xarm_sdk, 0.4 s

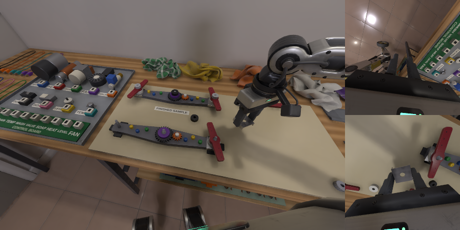R 338 -286 936, 0 0 -100, -20 98 0, 46. L 300 429 1014, 0 0 -100, 100 -10 0, 24. Base. Head -10 49. Camera 116 -13 1269, 64 -11 -76, -17 -99 0
right.set_servo_cartesian([338.0, -286.3, 936.0, -179.9, -0.3, -168.7])
right.set_gripper_position(353)
left.set_servo_cartesian([300.4, 429.4, 1013.9, -179.9, -0.1, 84.3])
left.set_gripper_position(186)
base.move(0.0, 0.0, 0.0)
head.move(-9.7, 49.4)

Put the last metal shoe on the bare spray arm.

right.set_servo_cartesian([360.6, -183.4, 936.6, -179.8, 0.1, -154.5])
right.set_gripper_position(276)
left.set_servo_cartesian([300.3, 429.9, 1014.1, -179.9, 0.0, 84.3])
head.move(-9.6, 49.4)
